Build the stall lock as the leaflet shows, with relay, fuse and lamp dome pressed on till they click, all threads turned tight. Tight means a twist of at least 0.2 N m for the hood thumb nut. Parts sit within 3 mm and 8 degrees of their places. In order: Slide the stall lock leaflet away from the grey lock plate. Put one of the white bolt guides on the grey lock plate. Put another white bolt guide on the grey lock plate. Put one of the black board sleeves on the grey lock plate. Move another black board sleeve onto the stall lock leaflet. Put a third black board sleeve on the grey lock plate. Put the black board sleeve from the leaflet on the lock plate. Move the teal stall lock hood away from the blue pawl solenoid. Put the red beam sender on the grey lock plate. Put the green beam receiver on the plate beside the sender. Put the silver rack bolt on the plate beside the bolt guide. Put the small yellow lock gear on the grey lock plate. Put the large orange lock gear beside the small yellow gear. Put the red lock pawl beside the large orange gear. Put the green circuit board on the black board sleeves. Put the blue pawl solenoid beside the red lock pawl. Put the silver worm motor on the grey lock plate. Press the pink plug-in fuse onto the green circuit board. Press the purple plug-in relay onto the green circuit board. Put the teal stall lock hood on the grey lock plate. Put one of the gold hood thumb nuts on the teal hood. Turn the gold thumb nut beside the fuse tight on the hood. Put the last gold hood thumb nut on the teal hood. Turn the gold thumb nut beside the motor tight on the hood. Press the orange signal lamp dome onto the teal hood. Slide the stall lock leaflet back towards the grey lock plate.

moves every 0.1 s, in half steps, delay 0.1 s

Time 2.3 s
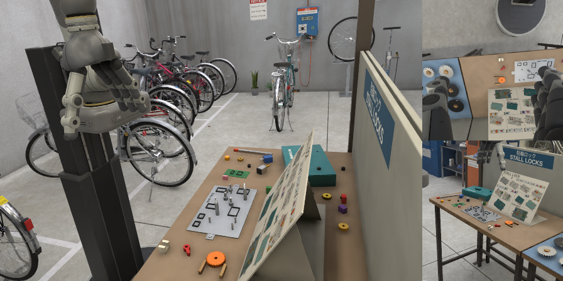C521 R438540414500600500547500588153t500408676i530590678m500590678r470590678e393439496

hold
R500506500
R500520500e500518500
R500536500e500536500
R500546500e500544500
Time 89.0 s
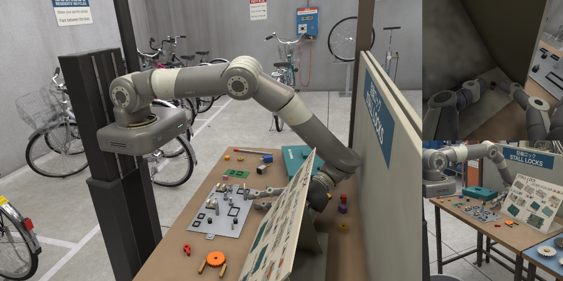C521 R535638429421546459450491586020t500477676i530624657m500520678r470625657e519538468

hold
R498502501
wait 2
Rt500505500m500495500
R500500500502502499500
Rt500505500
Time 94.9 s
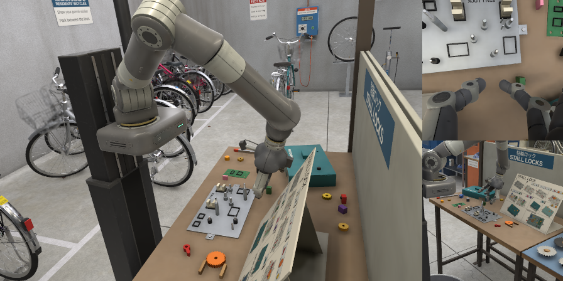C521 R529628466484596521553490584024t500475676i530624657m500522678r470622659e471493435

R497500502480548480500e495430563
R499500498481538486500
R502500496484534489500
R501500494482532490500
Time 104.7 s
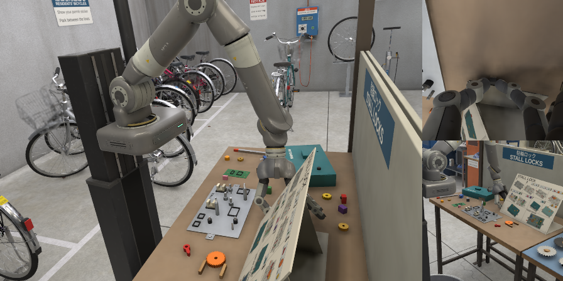C521 R537638443495594466599500485008t500483676i530623658m500514678r470621661e497485471

Ri500494505m500495499
Ri500495504r500494504
hold
Rm500494498r500495503
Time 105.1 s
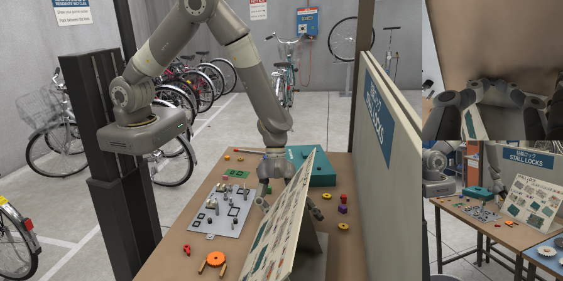C521 R537638443495594466599500485008t500484676i530616665m500514678r470615665e497485471

R502500499r500495503
R503498501r500494503
R503494505500502500500t500503499m500495499r500496503
R507490510502506499500i500501499m500496499r500499500
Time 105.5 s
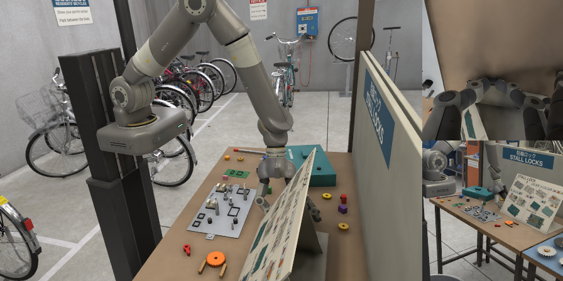C521 R538638443495594466599500484007t500484676i530614666m500514678r470607670e497485471

R514490517506514498500r500502499
R522494524512524497500m500498499r500503498
R531496533523536492500t500502500i500499500
R534498542533544488500t500502501i500510492m500498501r500517488
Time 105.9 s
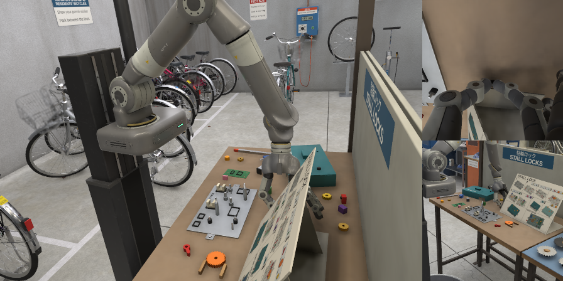C521 R541636447493596471597500474001t500486675i530615665m500510677r470608669e496485470

R535498544534548483500t500503501
R539500546529548482500t500503501m500498502
R538502547520548487500t500501500m500499500
R535502544510546493500t500504498i500499500m500494497r500499500
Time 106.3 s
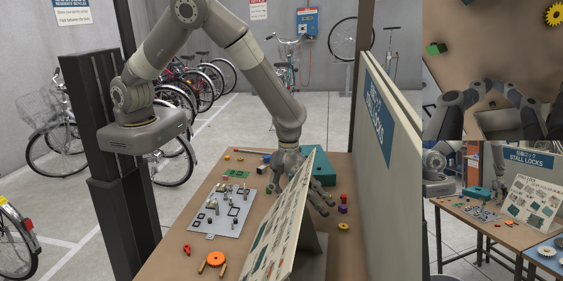C521 R550636459499600497579499438000t500488676i530623658m500509679r470623659e492487460

R521502529503528498500t500505498i500496504m500493497r500496503
R507500510i500494505r500495504
Rt500504499m500495499r500498502
R499500498500500500500t500503499
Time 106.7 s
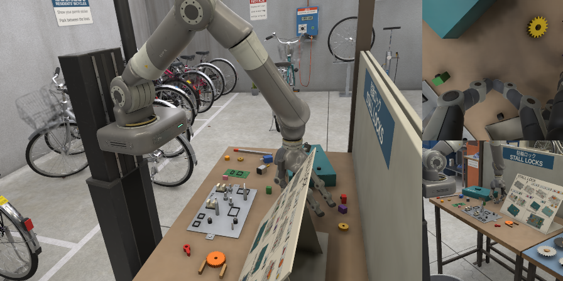C521 R553636464500600500567500426000t500489676i530618663m500508678r470615665e494488462

R501490502i500498501m500495498
R501474502i500498501
R499462498i500497502
R497462499i500495503m500496498
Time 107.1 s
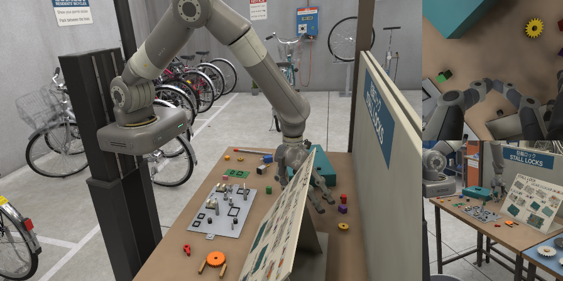C521 R553633464500600500567500426000t500489676i530615665m500508678r470616664e493486462

R498474501
R501490502
hold
Rt500502498
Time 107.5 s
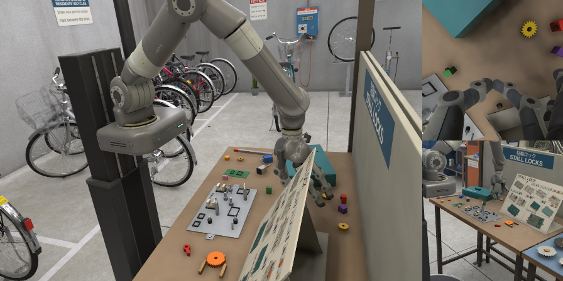C521 R553628464500600500567500426000t500489676i530610668m500508678r470616664e490483463

hold
Rt500497501i500501499m500502501r500501499
Rt500480507i500505497m500524507r500503498
Rt500449509i500510493m500542508r500506495
Rt500430502i500513491m500564503r500507494
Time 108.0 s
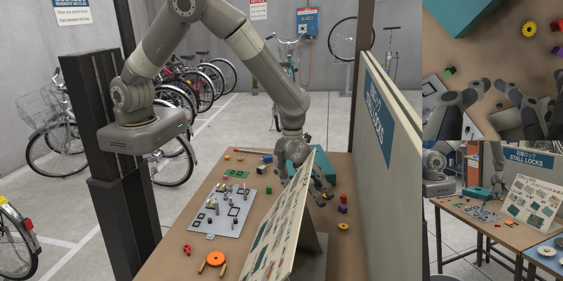C521 R553628464500600500567500426005t500485677i530611667m500513680r470617663e490483463

Rt500437495i500510492m500561495
Rt500461492m500544492
Rt500479493r500502498
Rt500490496r500501499
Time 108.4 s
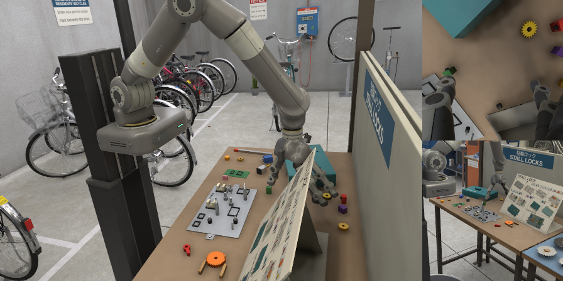C521 R553628464500600500567500426149t500414679i530624657m500586680r470624658e490483463

Rm500502498
R500496500t500507498m500491499
R500492500t500511499m500488499
R499488498m500489500
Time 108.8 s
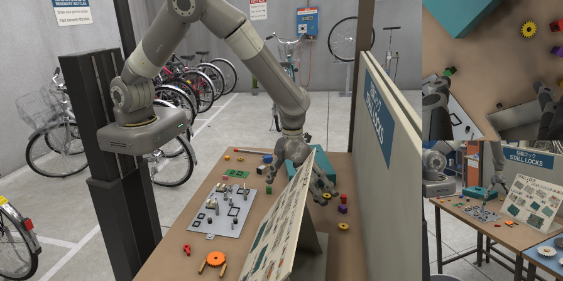C521 R553628464500600500567500426149t500413677i530625657m500584679r470623658e490483463

R499486498t500509499m500489500
R496488498500498500500t500508499m500488500
R495494496498494501500t500507500m500489500
R492500488497490502500t500507500m500489500
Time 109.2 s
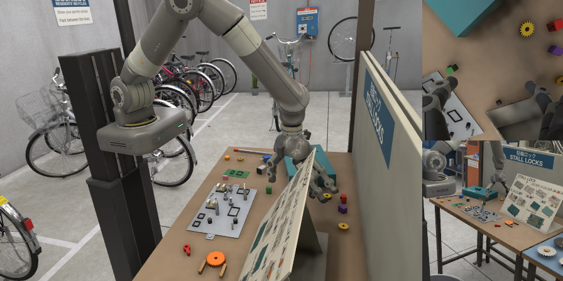C521 R553625463500600500568500426123t500424676i530625657m500570678r470623658e488481463

R489506483497486502500t500507500m500488500
R486510478495482503500t500507500m500488500
R485512476493480504500t500508500m500488500
R485512476493480504500t500509499m500488499
